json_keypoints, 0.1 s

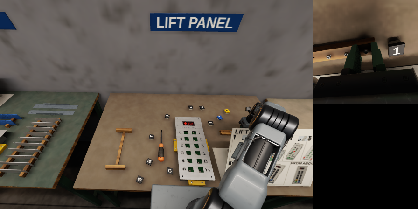R 519 -352 32, 0 0 -100, 0 -100 0, 24. Base. Camera 21 170 758, 70 3 -72, 4 -100 0
{"arm": {"points": [518.9, -352.3, 152.4, 519.4, -330.2, 32.5, 519.5, -373.7, 32.3]}, "base": [0.0, 0.0, 0.000]}

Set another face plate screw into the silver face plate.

{"arm": {"points": [518.9, -352.3, 153.0, 519.5, -342.0, 33.1, 519.5, -362.0, 33.0]}, "base": [-0.1, 0.0, 0.000]}
